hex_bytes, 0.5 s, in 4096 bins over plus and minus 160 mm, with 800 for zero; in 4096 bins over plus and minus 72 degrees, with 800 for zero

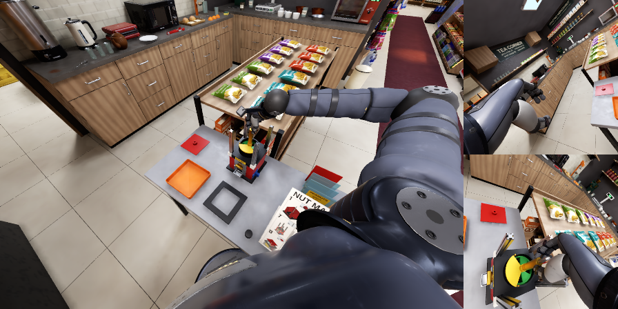R 86 456 492, 0 100 0, -27 0 96, 11, tips 15 34 123, 24 60 125, 6 59 124, -10 43 56, -22 42 51. L -514 263 125, -1 82 57, 2 57 -82, 35, tips 15 -22 124, 24 -71 125, 7 -71 125, -10 -40 66, -22 -39 59. Base. Head -27 52. Camera 737, 0 79 61, 100 0 0

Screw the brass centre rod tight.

8038017F77FF802B8EFFF80081B7E58007E77F37FD7F37F3800800800800800800800800800800800800A48800800800800800800800800800800800800800800800800800800800800
